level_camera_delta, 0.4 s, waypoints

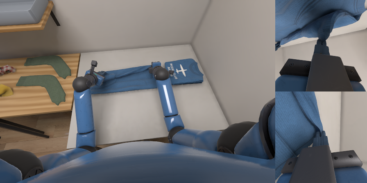R 108 665 568, -9 62 78, -7 -79 61, 3. L -221 617 470, 15 63 76, -88 -27 40, 3. Base. Camera 1483, 0 87 49, 100 0 0

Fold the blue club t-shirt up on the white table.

R500500500500500500498 L493469561497500500498 B500500500
